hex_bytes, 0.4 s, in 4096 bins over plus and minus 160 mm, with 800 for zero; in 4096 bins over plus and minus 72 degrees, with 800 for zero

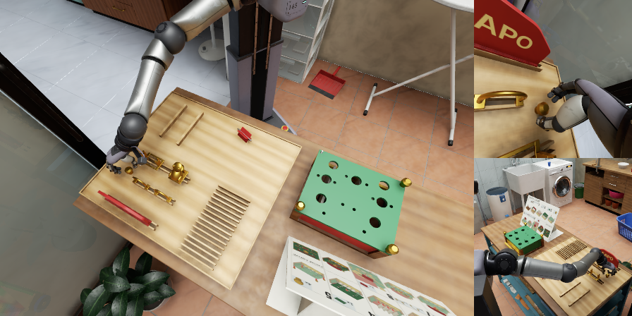R -389 702 355, 1 100 -1, -96 1 -27, 40, tips 12 13 104, 20 66 106, 5 65 105, -9 34 55. Base. Camera 748, -2 88 48, 100 3 0

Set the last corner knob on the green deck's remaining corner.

7FF80784080080080081A800800800800800800800800800800800800800800800
